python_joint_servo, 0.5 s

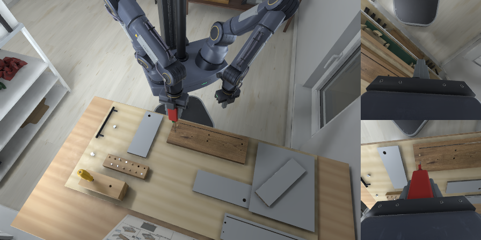R joints -32 13 -21 114 -26 56 65, 397 -198 214, 10 -9 -99, 63 78 -1, 42. L joints 2 38 30 119 -52 49 -114, 369 83 89, 0 -1 -100, 0 100 -1, 0. Torso joints 559. Base. Camera 867 -335 988, -48 17 -86, 36 93 -2
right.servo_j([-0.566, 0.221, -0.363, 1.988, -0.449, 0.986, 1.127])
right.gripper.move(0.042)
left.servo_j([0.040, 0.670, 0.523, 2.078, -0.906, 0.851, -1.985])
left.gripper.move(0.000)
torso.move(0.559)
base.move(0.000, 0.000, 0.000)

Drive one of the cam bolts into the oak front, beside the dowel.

right.servo_j([-0.562, 0.229, -0.364, 1.994, -0.450, 0.971, 1.128])
right.gripper.move(0.032)
